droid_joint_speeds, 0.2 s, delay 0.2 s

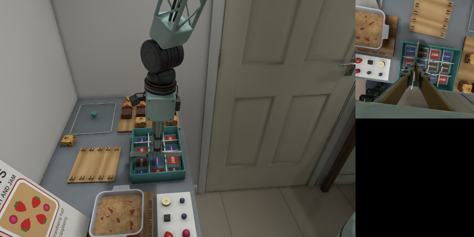R joints 42 36 120 10 21 -52, 549 -432 94, 9 0 -100, 2 -100 0, 3. Torso joints 171. Camera 534 184 677, -7 -80 -59, -100 9 0

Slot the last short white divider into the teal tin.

[-0.01, 0.05, -0.01, -0.13, 0.01, 0.13, 1.00, 0.000]
